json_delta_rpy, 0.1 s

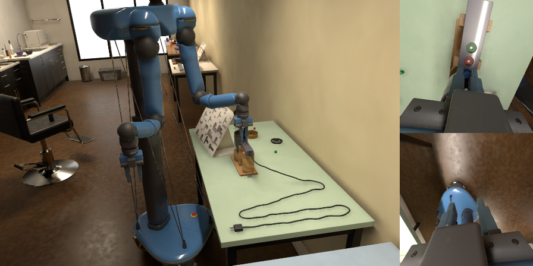R 130 -520 188, 0 0 -100, -82 -58 0, 40. L 470 44 171, 8 -12 -99, -86 -50 0, 13. Base. Camera 856 -1460 886, -36 84 -40, 93 38 -5

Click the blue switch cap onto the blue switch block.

{"left": {"position": {"x": -0.1, "y": -0.1, "z": 3.3}, "grip": 0.00}}
